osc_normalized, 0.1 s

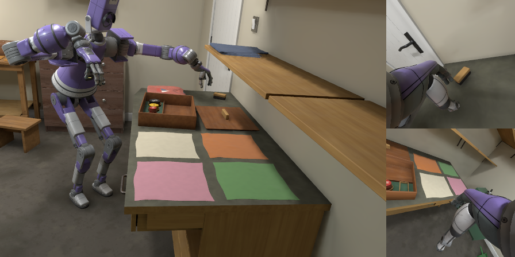R 515 -293 224, 0 0 -100, 100 0 0, 96, tips 15 -12 123, 21 106 124, 4 106 125, -13 107 122. L 542 506 96, 14 9 -99, -10 -99 -11, 54, tips 15 -12 125, 24 -81 126, 7 -81 126, -10 -40 66. Base. Camera 1690 -1075 585, -56 73 -38, 77 64 9

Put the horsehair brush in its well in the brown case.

[0.000, 0.000, 0.000, 0.000, 0.000, 0.000, -1.00, 0.000, 0.000, 0.000, 0.000, 0.000, 0.000, 0.000, 0.000, 0.000, 0.000, 0.000, 0.000, 0.043, 0.090, -0.030, 0.010, -0.012, 0.102, -0.13, 0.000, 0.000, 0.000, 0.000, 0.000, 0.000, 0.000, 0.000, 0.000, 0.000, 0.000, 0.000, 0.000, 0.000, 0.000]
